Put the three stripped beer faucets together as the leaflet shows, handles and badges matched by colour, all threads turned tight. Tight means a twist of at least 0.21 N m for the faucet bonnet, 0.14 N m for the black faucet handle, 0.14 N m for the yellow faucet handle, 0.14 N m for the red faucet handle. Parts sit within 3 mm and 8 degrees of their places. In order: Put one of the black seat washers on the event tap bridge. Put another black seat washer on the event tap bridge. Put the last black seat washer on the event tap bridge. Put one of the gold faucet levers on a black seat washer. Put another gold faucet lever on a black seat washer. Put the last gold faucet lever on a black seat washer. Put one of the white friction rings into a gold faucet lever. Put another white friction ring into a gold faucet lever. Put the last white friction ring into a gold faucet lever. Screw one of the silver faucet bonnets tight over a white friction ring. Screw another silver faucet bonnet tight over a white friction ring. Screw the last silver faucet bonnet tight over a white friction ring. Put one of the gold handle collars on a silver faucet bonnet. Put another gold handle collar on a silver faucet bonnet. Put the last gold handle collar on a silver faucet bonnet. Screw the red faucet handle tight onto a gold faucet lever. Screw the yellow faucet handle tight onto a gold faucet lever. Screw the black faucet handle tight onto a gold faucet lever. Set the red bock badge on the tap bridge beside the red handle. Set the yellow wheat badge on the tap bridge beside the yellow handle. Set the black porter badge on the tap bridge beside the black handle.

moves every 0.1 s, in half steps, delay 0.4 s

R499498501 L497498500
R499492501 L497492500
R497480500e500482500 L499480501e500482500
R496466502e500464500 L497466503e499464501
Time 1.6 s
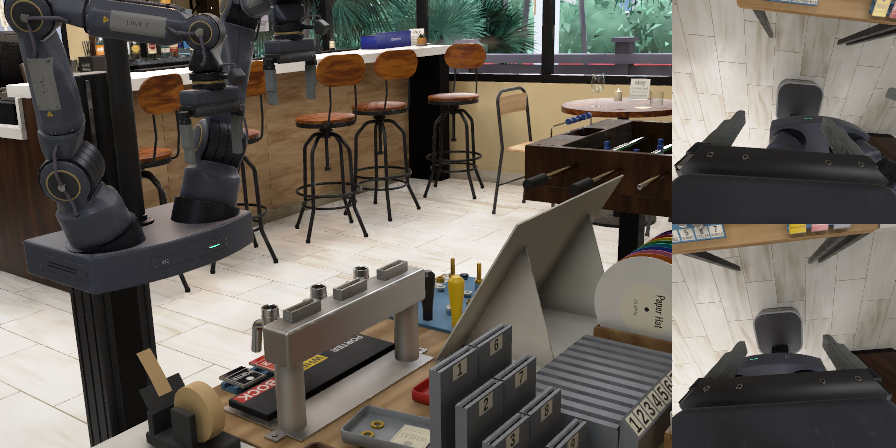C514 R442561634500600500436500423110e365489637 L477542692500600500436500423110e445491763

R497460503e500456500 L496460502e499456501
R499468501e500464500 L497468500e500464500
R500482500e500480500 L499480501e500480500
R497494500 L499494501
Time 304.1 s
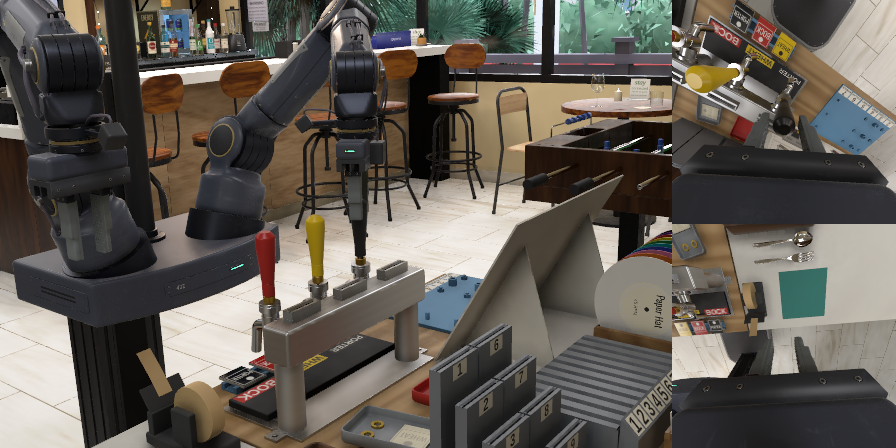C514 R424566493500600500437500423030e385485557 L510579578500600500511500599041e507501655

L499498501500386500500
L499498501500386500500
L500498503500384500500
L500498503499384499500e483490495
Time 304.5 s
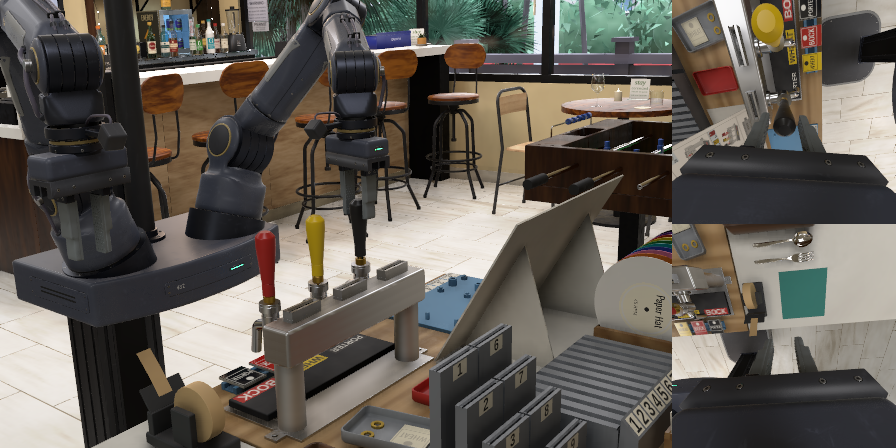C514 R424566493500600500437500423030e385485557 L510579578500600500431500572041e503497653

L500500503499386499500
L499500504500384500500
L499498501500386500500
L499498501500384500500
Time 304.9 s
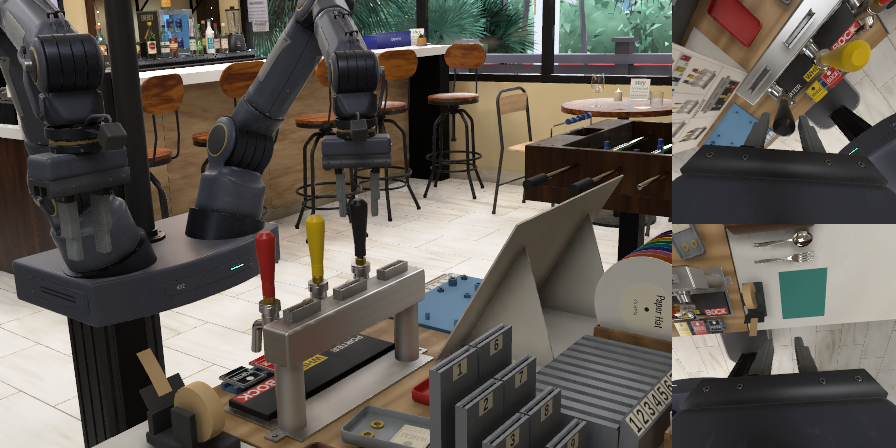C514 R424566493500600500437500423030e385485557 L510579578500600500401500483041e496493651

L499498501499382501500
L500498503499384501500
L500498503500384500500
L499498501500384500500
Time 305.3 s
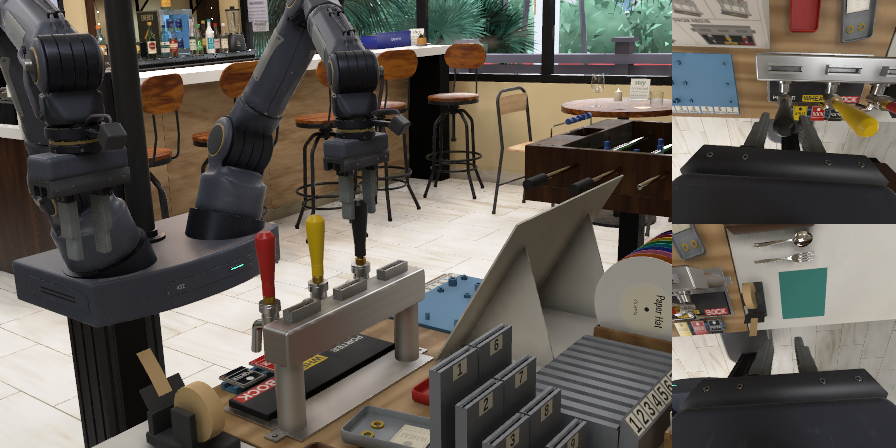C514 R424566493500600500437500423030e385485557 L510579578500600500440501420041e493491650

L497500503500386500500
L499500504500386500500
L500498503500386500500
L500498503500386500500e481496488
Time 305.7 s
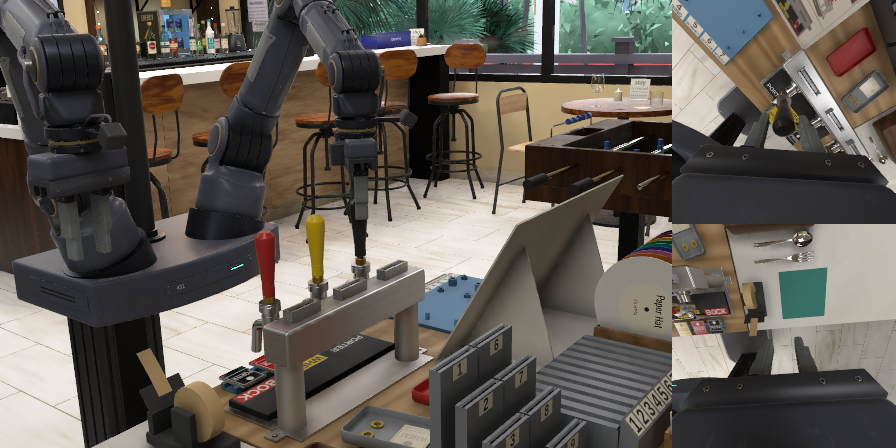C514 R424566493500600500437500423030e385485557 L510579578500600500524500403041e487489647

L499498501500386500500
L500500503501392499460
L499500501501434499500
hold
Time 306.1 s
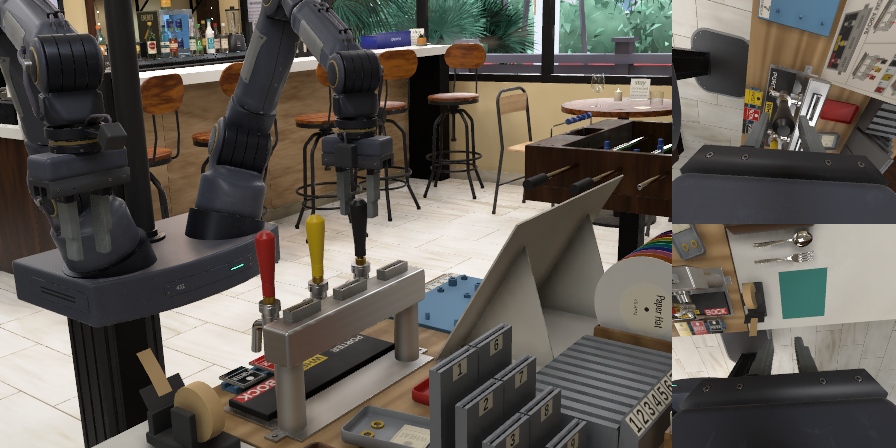C514 R424566493500600500437500423030e385485557 L510579578500600500590501457041e481487644

L500498503
hold
hold
hold
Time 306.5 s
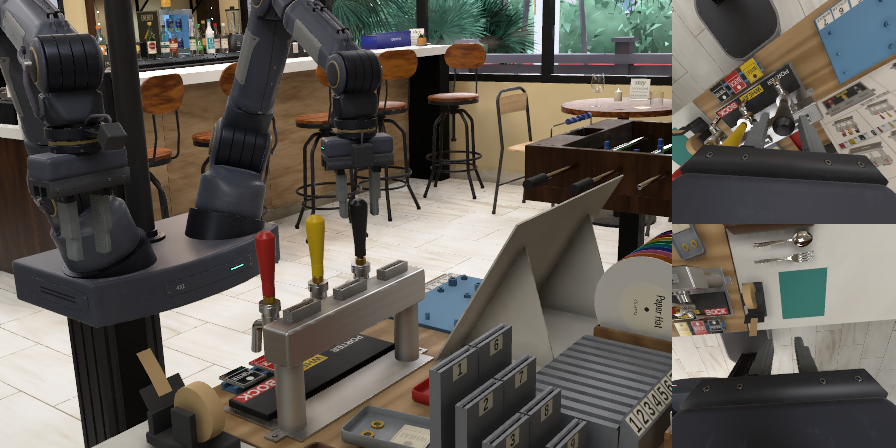C514 R424566493500600500437500423030e385485557 L510579578500600501596500527041e477487641

hold
L500498503500548500500
L500498503500596500500
L500498503499612501500
L500498503499616501500
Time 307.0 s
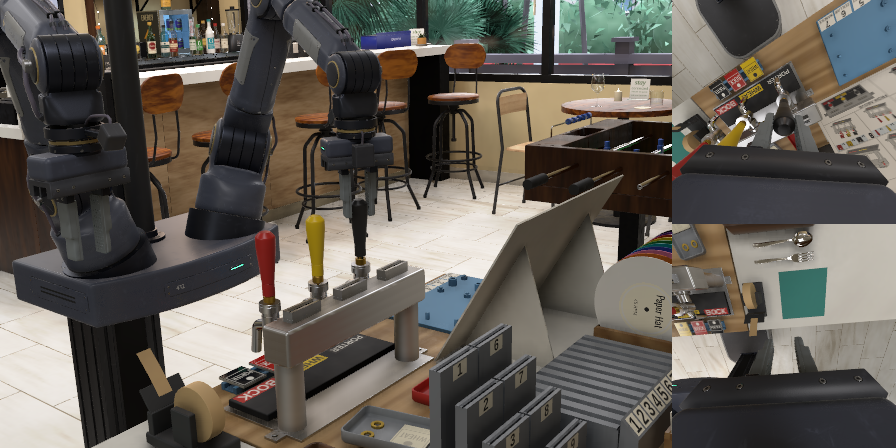C514 R424566493500600500437500423030e385485557 L510579578500600501596500528028e477487641

L500498503500616500500
L500498503500616500500
L502498504499614501500
L502498504500614500500
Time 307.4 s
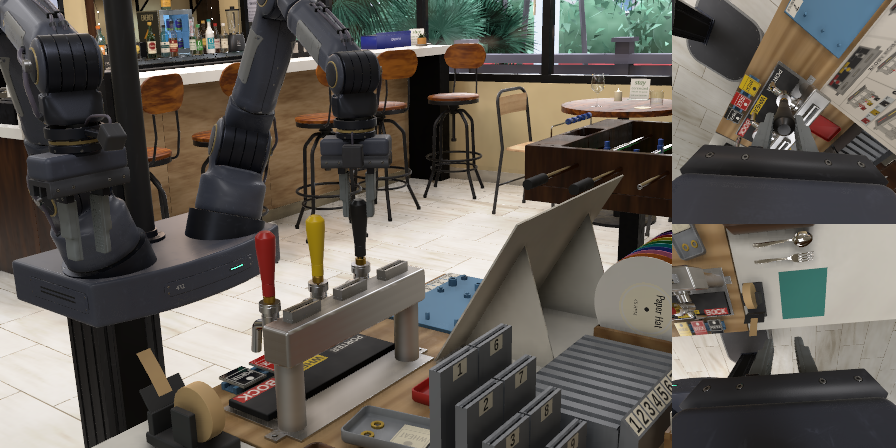C514 R424566493500600500437500423030e385485557 L509579578500600501596500471028e481487643

L501498501500616500500
L501498501500614500500
L501498501500616500500
L501498501500614500500
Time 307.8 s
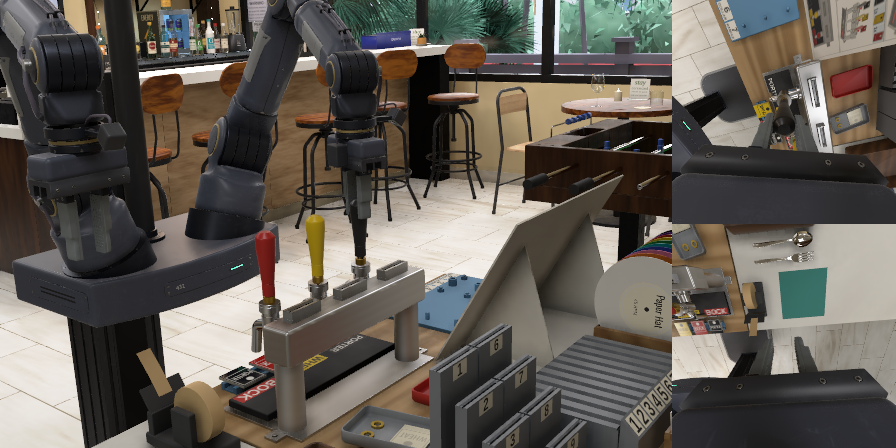C514 R424566493500600500437500423030e385485557 L509579578500600500528500404028e487489647

L501498501500614500500
L501498501499616499500
L501498501499616499500
L500498500499614499500
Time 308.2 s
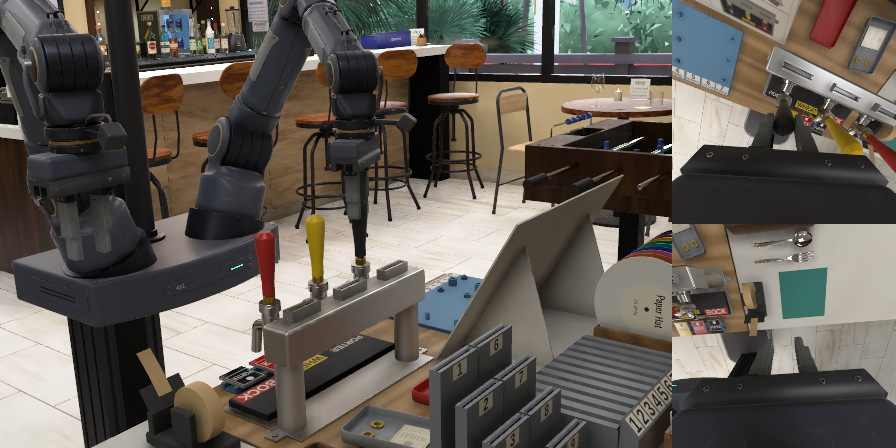C514 R424566493500600500437500423030e385485557 L509579579500600500445500416028e492491649

L500498500499614499500
L500498500500614500500
L500498500500616500500e530520508
L500498500499616499500
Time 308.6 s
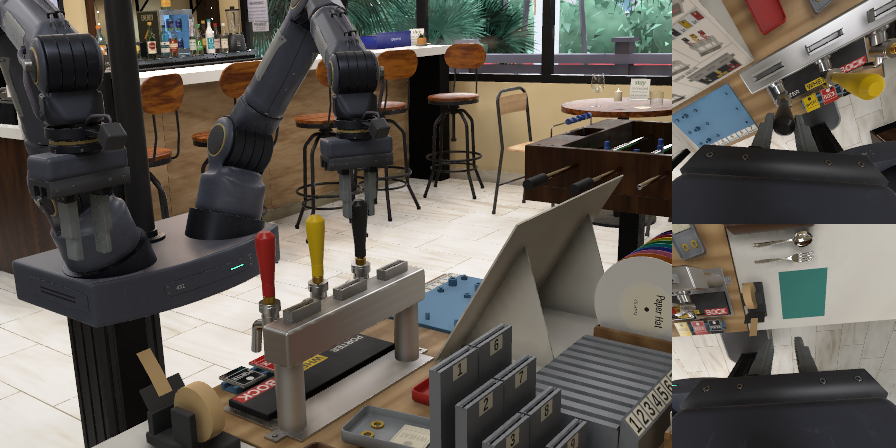C514 R424566493500600500437500423030e385485557 L509579579500600500402500478028e496493651

L499498501497616500500
L499498501499616501500
L499498501500616500500
L499498501499616499500
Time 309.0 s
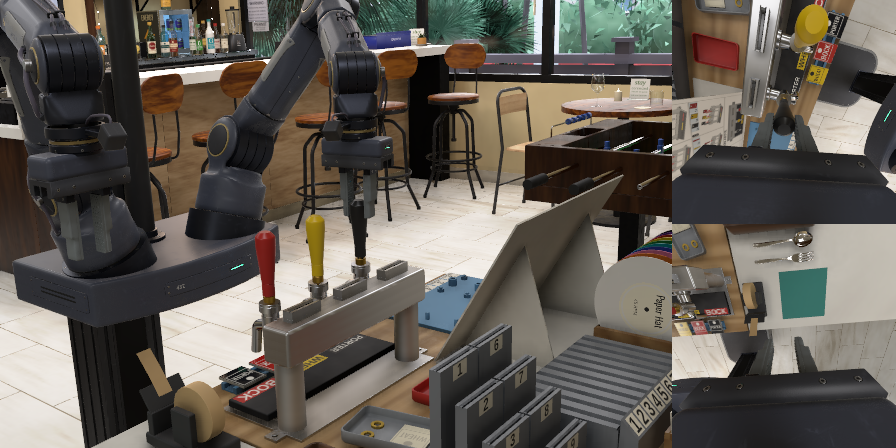C514 R424566493500600500437500423030e385485557 L510579579500600500427500569028e503497653

L499498501500614500500
L499498501500610500513
L497498503499568501500e520518504
L499498504499524501500
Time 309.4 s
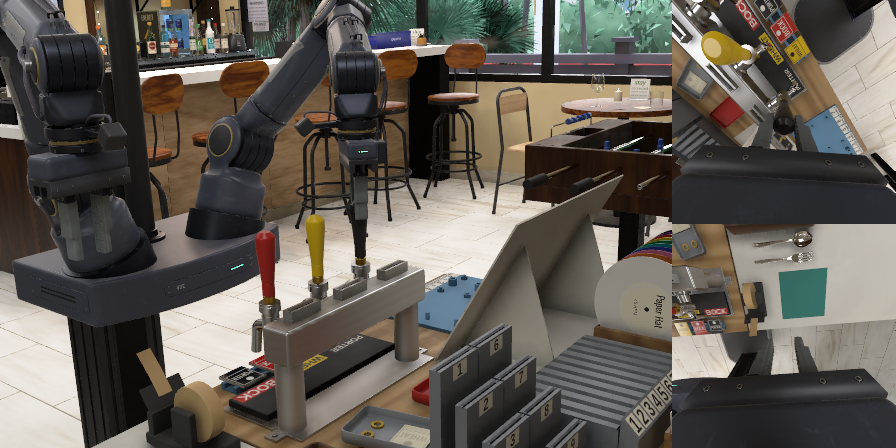C514 R424566493500600500437500423030e385485557 L510579578500600501496499600028e506500654

L497498503500504500500
hold
hold
hold
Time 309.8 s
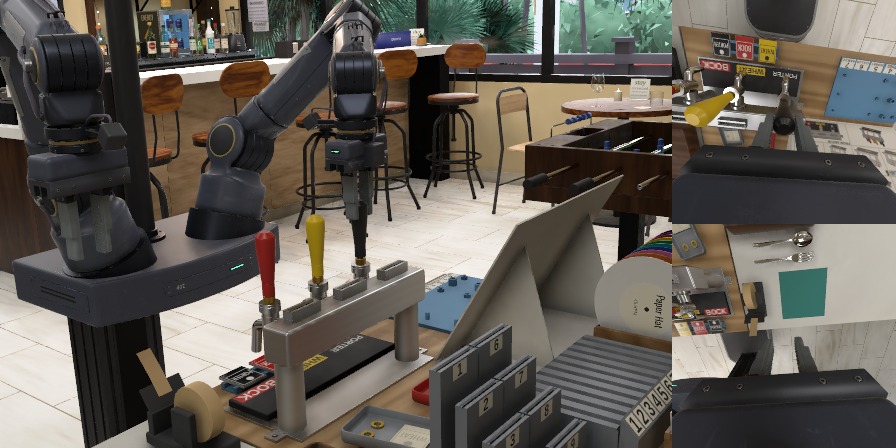C514 R424566493500600500437500423030e385485557 L510579578500600500563500578028e511504655

hold
L500498503500452500500
L500498503500402500500
L499498501500386500500
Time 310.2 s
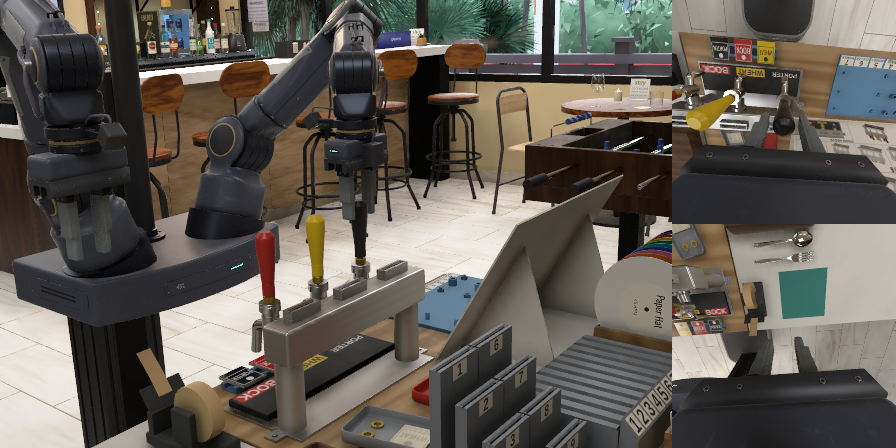C514 R424566493500600500437500423030e385484557 L510579579500600500564500577041e511504655

L499500501500384500500
L499498501500384500500
L500498503500386500500
L500498503500386500500
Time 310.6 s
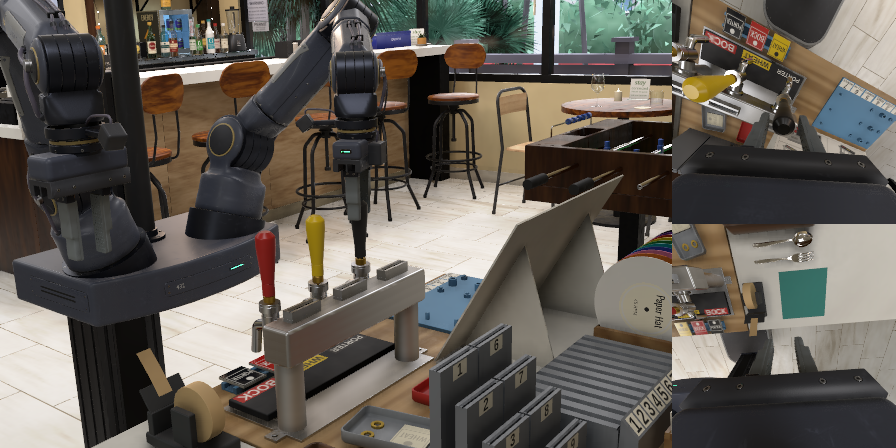C514 R424566493500600500437500423030e385484557 L510579579500600500523500597041e509502655

L499498501500386500500e481488494
L499500501500386500500
L500500503500386500500
L500498503500386500500
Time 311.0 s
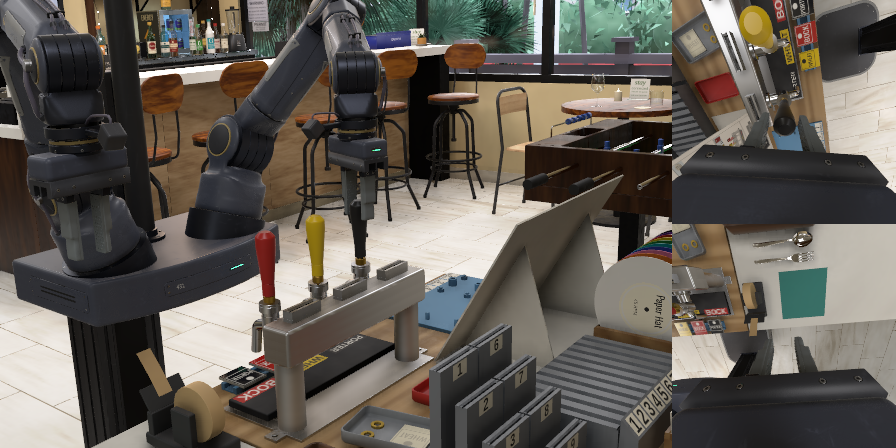C514 R424566493500600500437500423030e385484557 L510579578499600500439500579041e503497653

L497498503500384500500
L497498503500386500500
L499498501500384500500
L500498503500384500500
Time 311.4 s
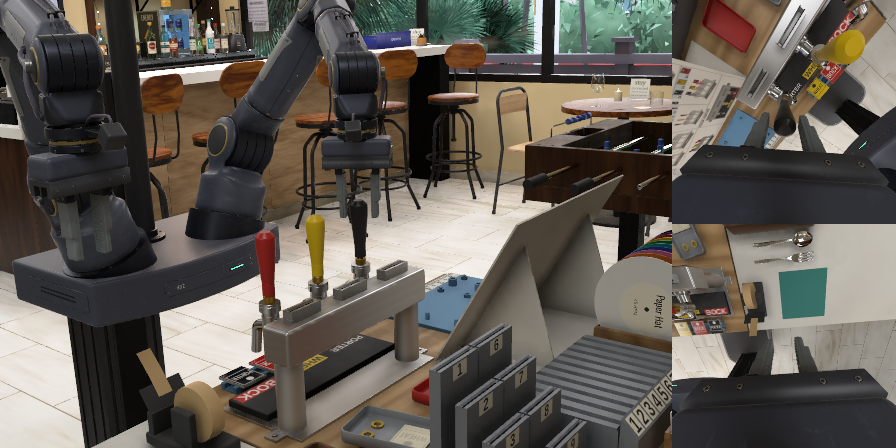C514 R424566493500600500437500423030e385485557 L510579578500600500400500504041e498494652

L500498503500384500500
L500498503500386500500
L499498501500386500500e484494491
L499498501500382500500
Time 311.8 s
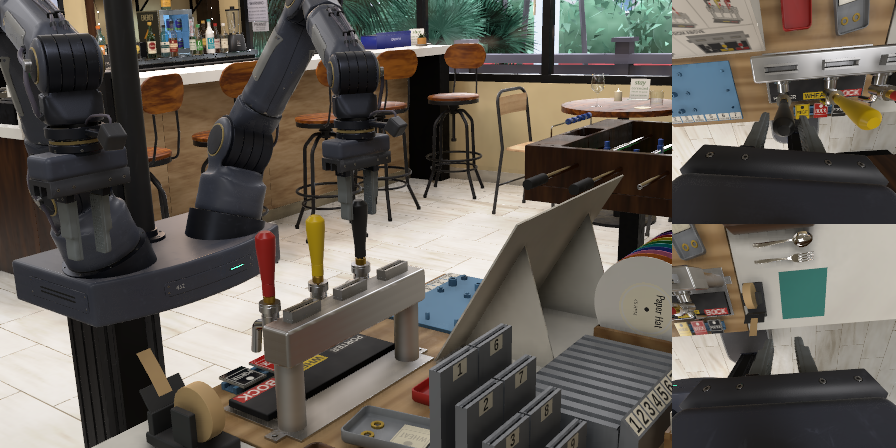C514 R424566493500600500437500423030e385485557 L510579578500600500432500426041e493491650

L500500503500384500500
L500500503500386500500
L497498503500386500500
L499498501499384499500
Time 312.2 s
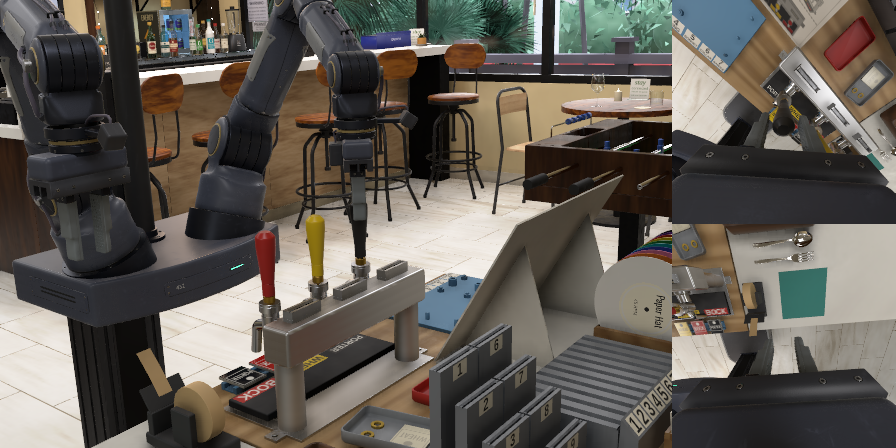C514 R424566493500600500437500423030e385485557 L510579578500600500513500401041e488489647

L500500503499386499500
L499500504500386500500
L497498503500392500460
L499498501500432500500
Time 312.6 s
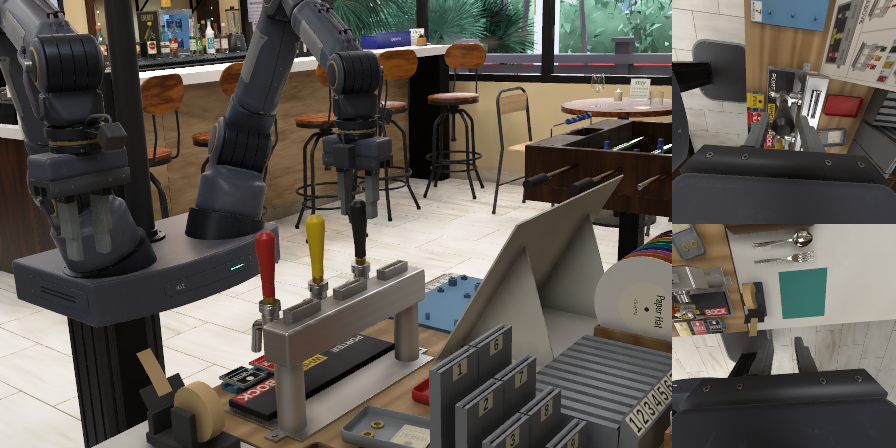C514 R424566493500600500437500423030e385485557 L510579578500600501585500447041e483488644

hold
L500498503500498500500
hold
hold
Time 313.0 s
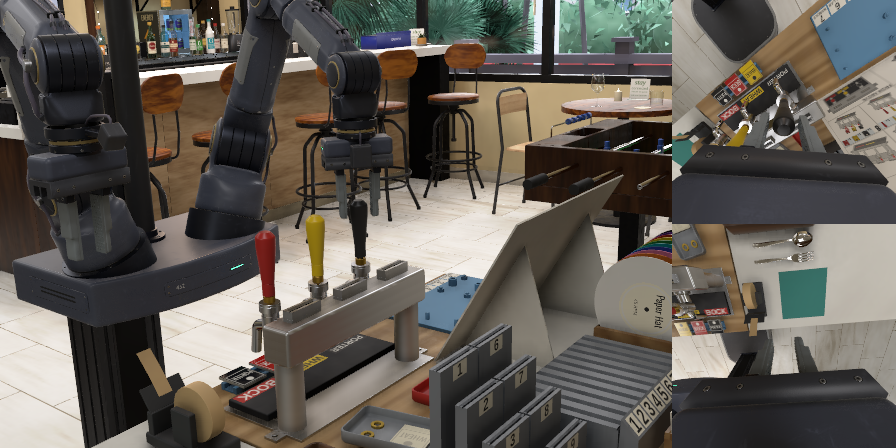C514 R424566493500600500437500423030e385485557 L509579578500600500597500524041e476486641

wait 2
L500498503500548500500
L500498503500598500500
L500498503500614500500
L500498503500614500500
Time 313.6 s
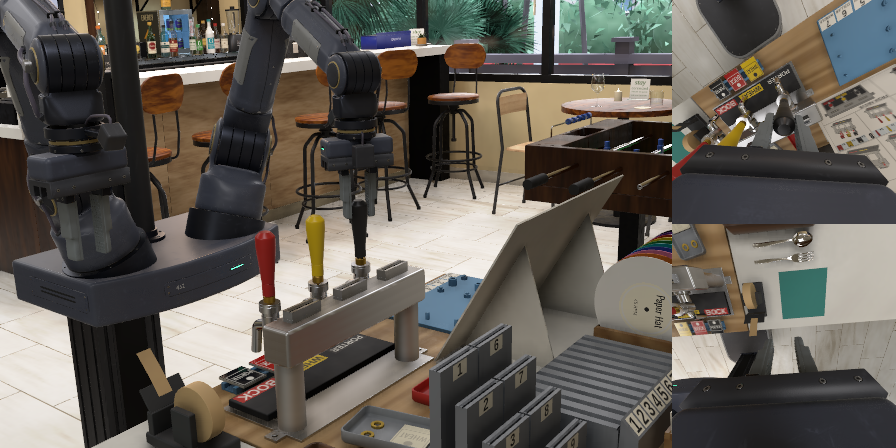C514 R424566493500600500437500423030e385485557 L510579578500600500596500528028e476486641

L500498503500616500500
L500498503500616500500
L500498503500616500500
L500498503499616501500
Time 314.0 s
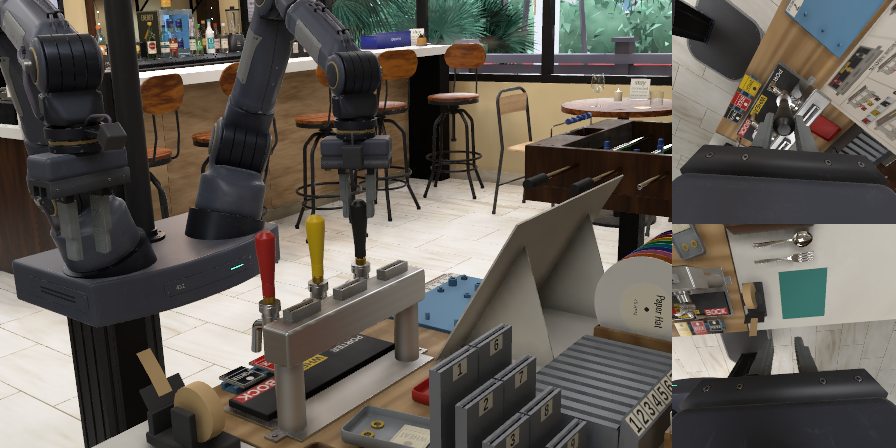C514 R424566493500600500437500423030e385485557 L509579578500600501596500472028e480487643

L501498501499616501500
L501498501500618500500
L501498501499614499500
L501498501499616499500
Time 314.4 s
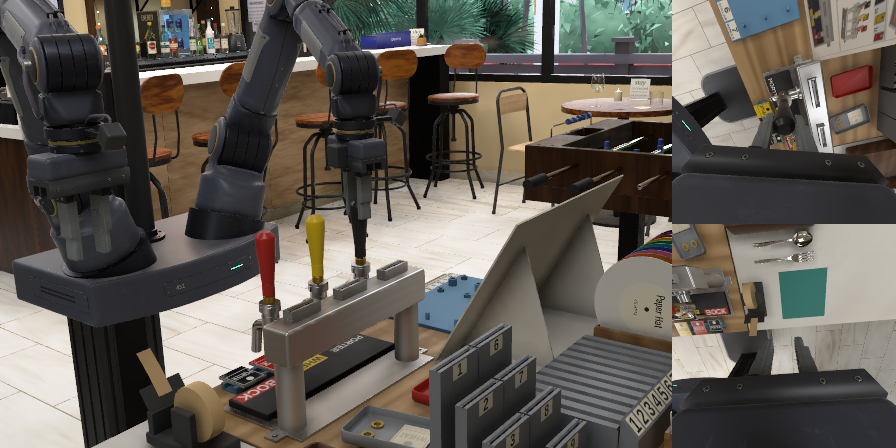C514 R424566493500600500437500423030e385485557 L509579578500600501539500408028e485488646

L501498501500612500500
L501498501500614500500
L501498501499616499500
L500498500499618499500
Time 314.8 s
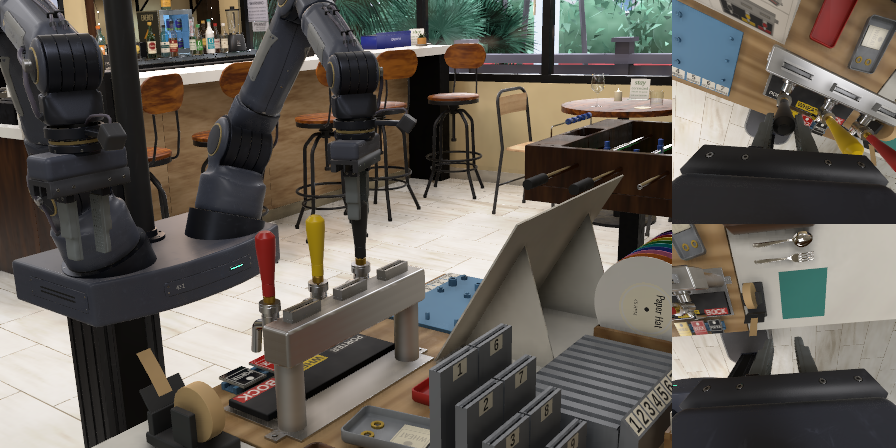C514 R424566493500600500437500423030e385485557 L509579579500600500453500411028e490490648

L500498500500618500500
L500498500500618500500e530520508
L500498500500614500500
L499498501499616501500
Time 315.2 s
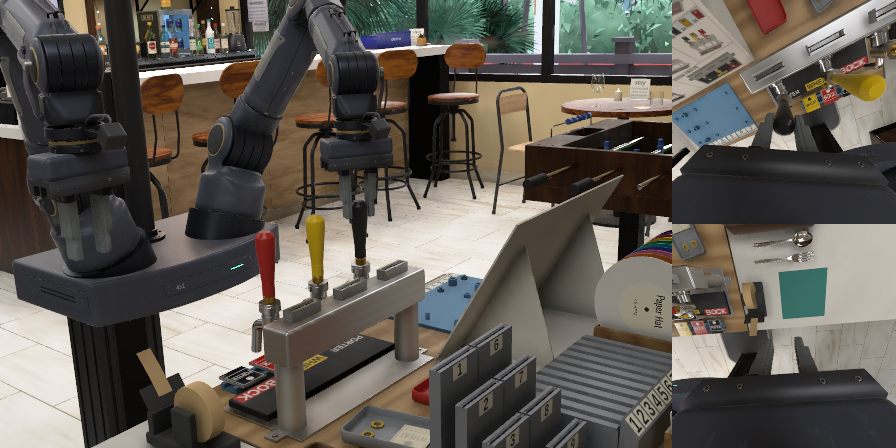C514 R424566493500600500437500423030e385485557 L509579579500600500403500477028e495492651

L499498501499614501500
L499498501500614500500
L499498501500616500500
L499498501500616500500
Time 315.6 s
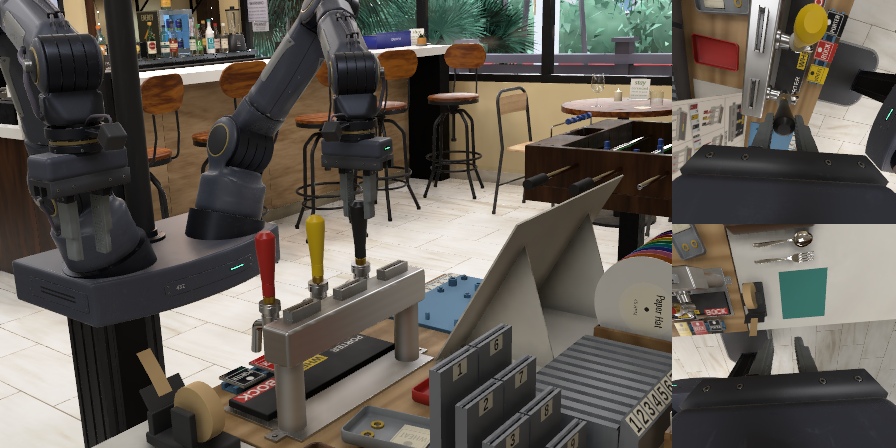C514 R424566493500600500437500423030e385485557 L510579579500600501421500561028e501496652

L499498501500616500500
L499498501500610500513
L499498501500568500500
hold
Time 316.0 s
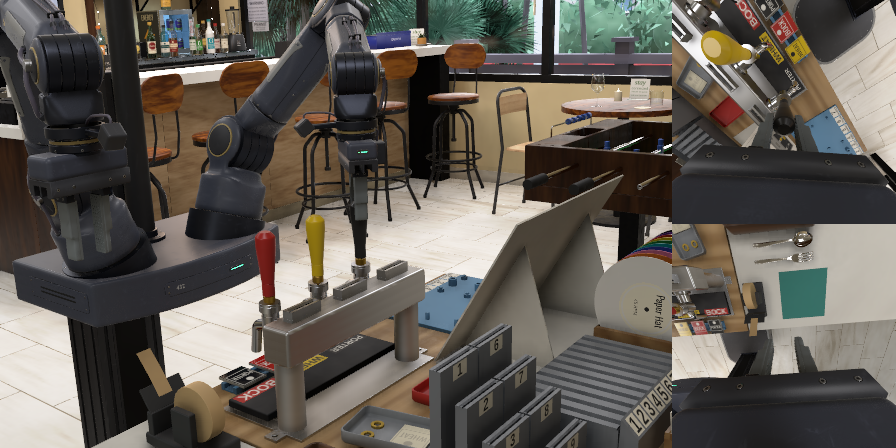C514 R424566493500600500437500423030e385485557 L510579578500600500496500600028e505500654

hold
hold
L499500504
hold
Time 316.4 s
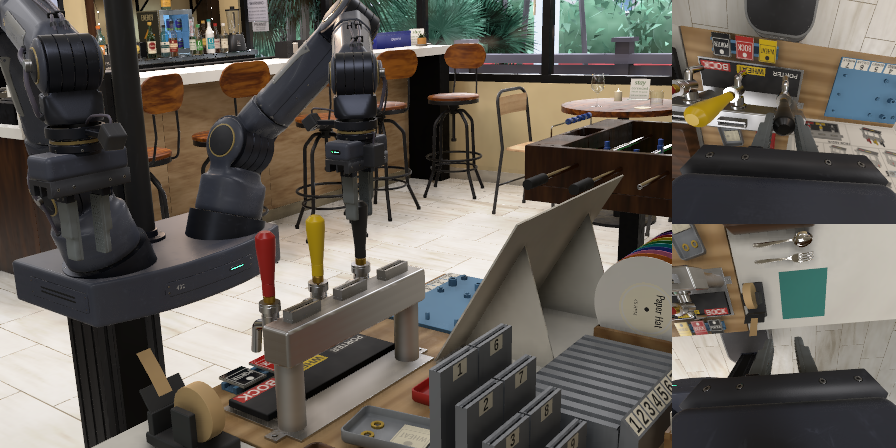C514 R424566493500600500437500423030e385485557 L510579578500600500563500578028e509503655

hold
hold
L499498501500452500500e497498497
L499498501500404500500
L499498501500386500500
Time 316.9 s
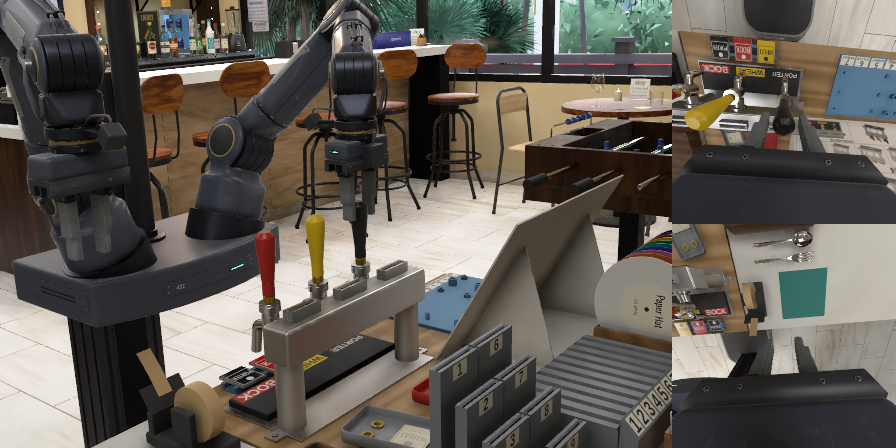C514 R424566493500600500437500423030e385485557 L510579578500600500564500577041e509503655

L499498501500386500500
L500498503500386500500
L500498503500384500500
L499498501500386500500
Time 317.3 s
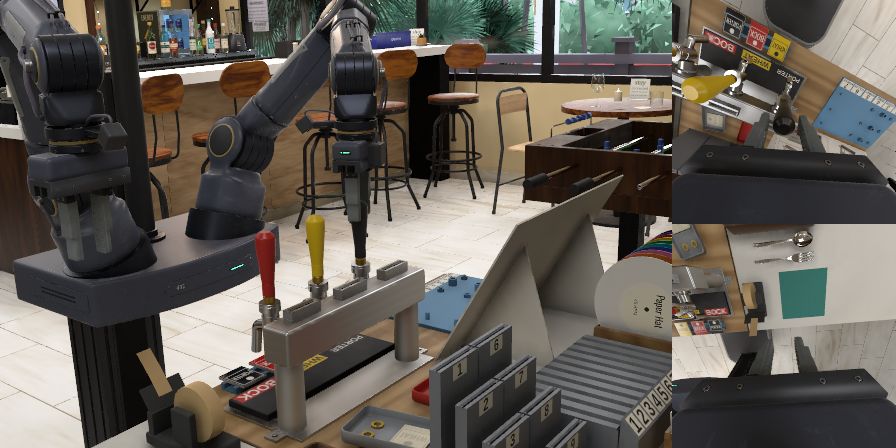C514 R424566493500600500437500423030e385485557 L510579578500600501522500597041e508502655

L499498501499384499500
L499500501500384500500
L499500504500386500500
L500498503500386500500
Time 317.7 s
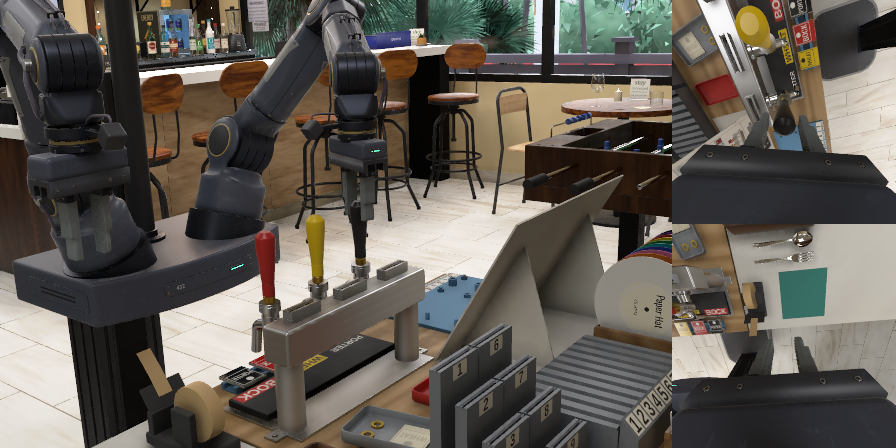C514 R424566493500600500437500423030e385485557 L510579578500600500441499581041e503498653

L500498503500386500500e483490493
L499498501500386500500
L499498501500384500500
L499498501500388500500
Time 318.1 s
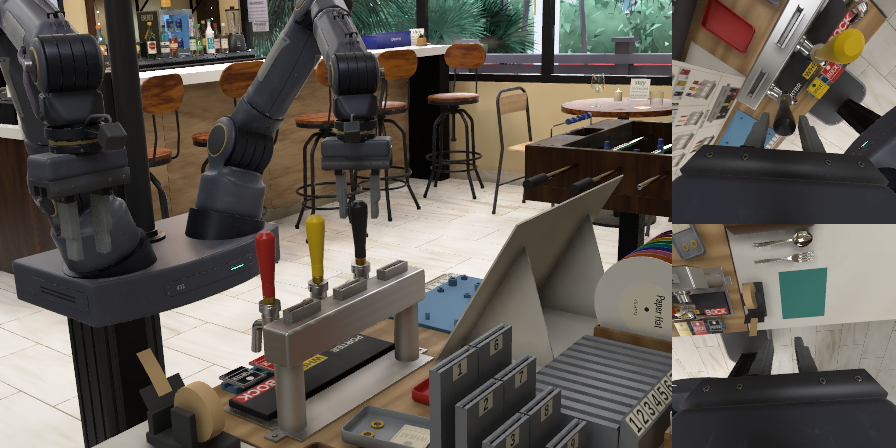C514 R424566493500600500437500423030e385485557 L510579578500600500400500506041e497494651

L499498504500394500460
L500498503500436500500
L500500503500476500500
L500500503
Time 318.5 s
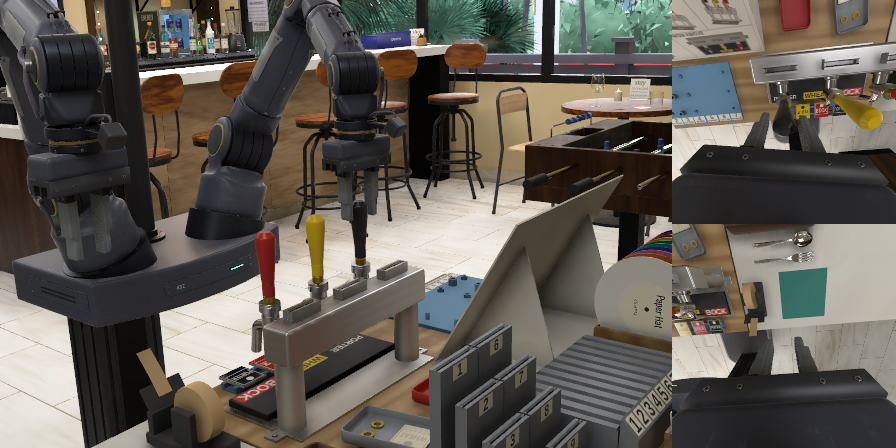C514 R424566493500600500437500423030e385485557 L510579578500600500431500427041e492491649

hold
hold
hold
hold
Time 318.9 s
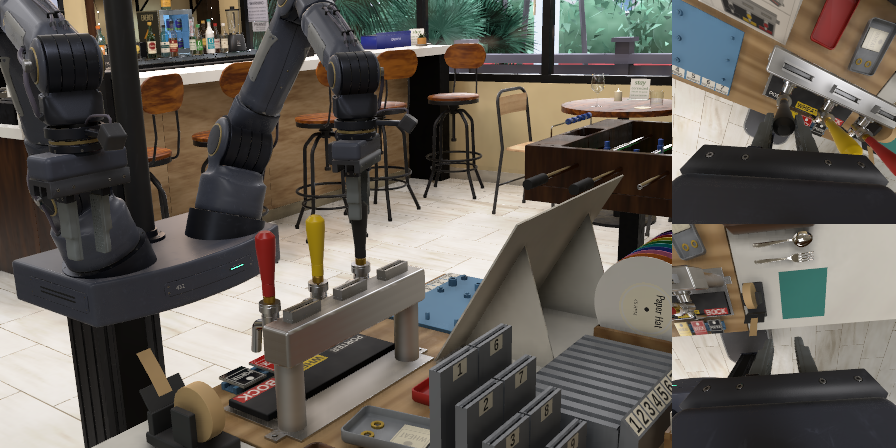C514 R424566493500600500437500423030e385485557 L510579578500600500465500406028e489490648

L499500501499546499500
L499500501499592499500
L500500503500606500500
L500500503500606500500
L500500503500608500500
L500500503500608500500
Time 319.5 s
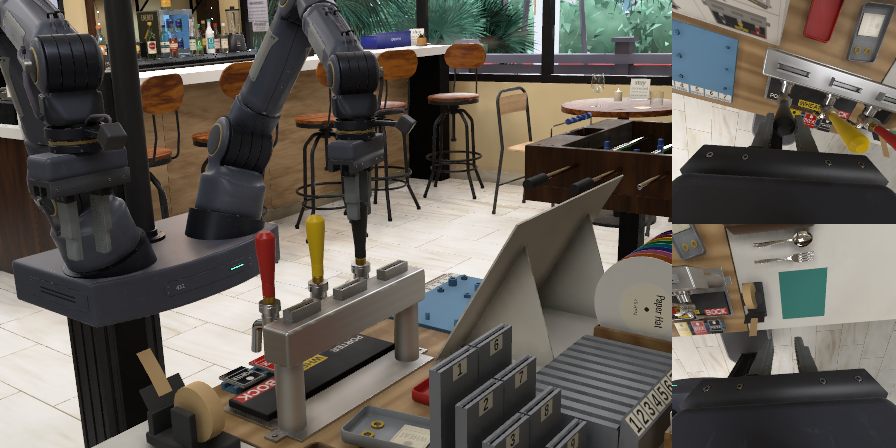C514 R424566493500600500437500423030e385485557 L510579578501600500444500417028e490490648

L500500503500608500500e529518510
L500500503500608500500
L500500503500604500500
L500500503500600500500
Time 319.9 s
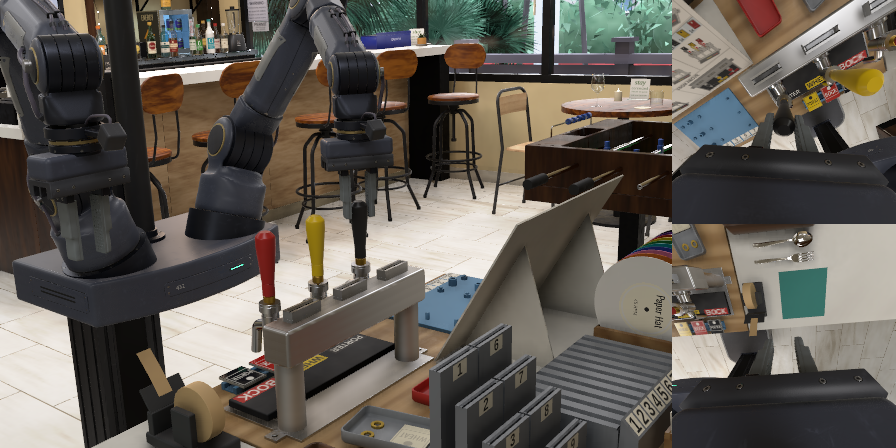C514 R424566493500600500437500423030e385485557 L510579578500600500400500493028e496493651

L500500503500582500500
L500500503500564500500
L500500503500558500500
L500500503500558500500
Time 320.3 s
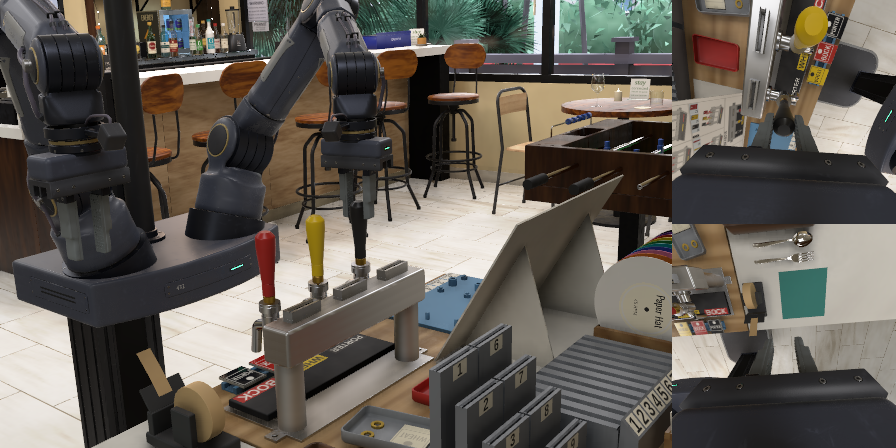C514 R424566493500600500437500423030e385485557 L509579578500600500425500566028e501496653

L499500501499558499500
L499500501499558499500
L500500503500558500500
L499500501500558500500
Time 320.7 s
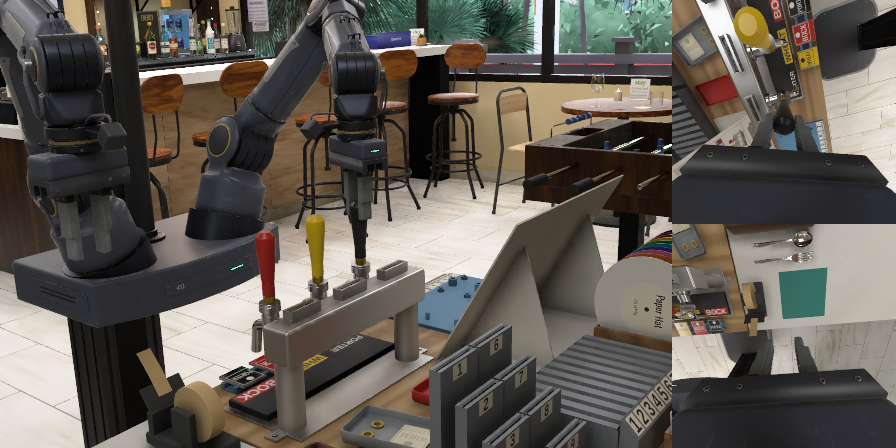C514 R424566493500600500437500423030e385485557 L510579579500600500455499589029e503498653

L499500501500558500500
L499500501500556500500
L499500501500536500500
hold
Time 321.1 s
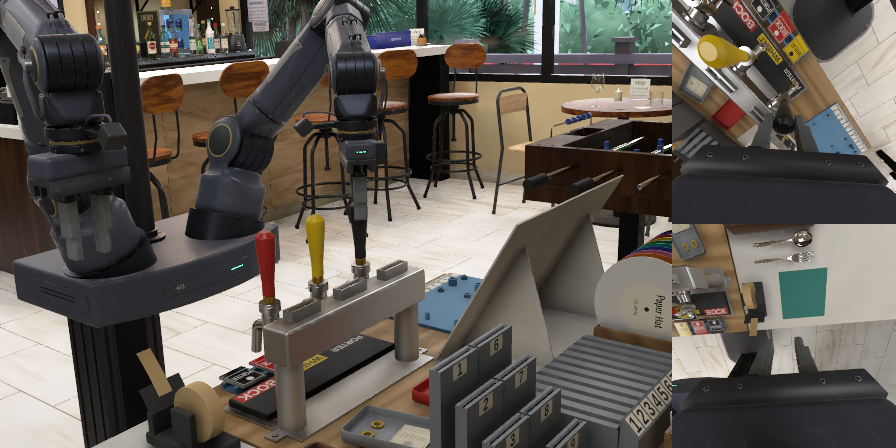C514 R424566493500600500437500423030e385485557 L510579579500600500494500600028e505499654

hold
L499500501500504500513
hold
hold
